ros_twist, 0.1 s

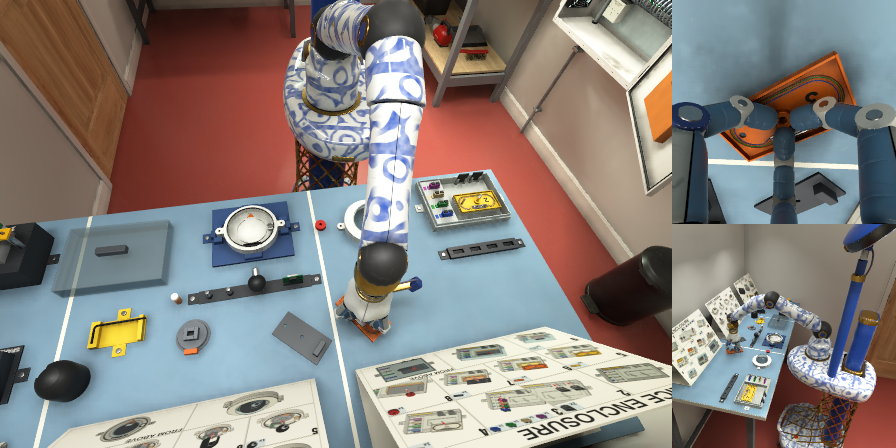R 619 81 854, -1 1 -100, 96 -26 -1, 10, tips 0 -15 132, 11 7 133, -9 6 132. Base. Camera 846 -11 1542, -55 4 -84, -1 100 6

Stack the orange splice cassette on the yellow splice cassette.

twist: {linear: {x: -0.043, y: 0.034, z: 0.127}, angular: {x: 0.00, y: 0.00, z: 0.26}}
gripper: {position: 0.000}
thumb: {thumb_x: 0.000, thumb_y: 0.000, thumb_z: 0.000}
index: {index_x: 0.009, index_y: -0.001, index_z: 0.001}
middle: {middle_x: 0.000, middle_y: 0.000, middle_z: 0.000}
cmd_vel: {linear: {x: 0.000, y: 0.000}, angular: {z: 0.00}}
